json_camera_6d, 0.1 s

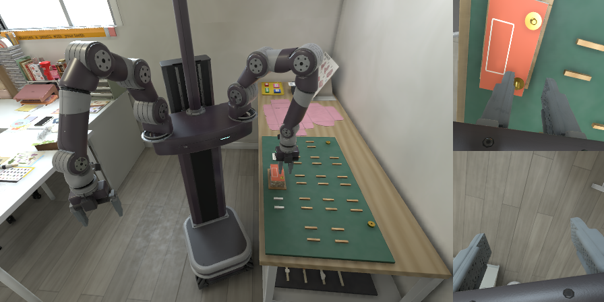R -394 207 745, 5 80 60, 94 -24 23, 94. L 269 89 1076, 6 80 59, 100 -3 -7, 34. Base. Camera 1621, -5 -80 -59
{"right": {"position": [-0.394, 0.207, 0.745], "rotation": [-0.328, -0.550, 0.768, 0.943, -0.238, 0.233], "gripper": 0.094}, "left": {"position": [0.269, 0.089, 1.076], "rotation": [0.039, -0.597, 0.801, 0.997, -0.027, -0.068], "gripper": 0.034}, "base": [0.000, 0.000, 0.000]}

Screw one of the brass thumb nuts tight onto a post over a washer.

{"right": {"position": [-0.394, 0.206, 0.746], "rotation": [-0.328, -0.549, 0.769, 0.943, -0.237, 0.233], "gripper": 0.094}, "left": {"position": [0.298, 0.067, 1.096], "rotation": [-0.102, -0.586, 0.804, 0.993, -0.110, 0.045], "gripper": 0.034}, "base": [0.000, 0.000, -0.001]}
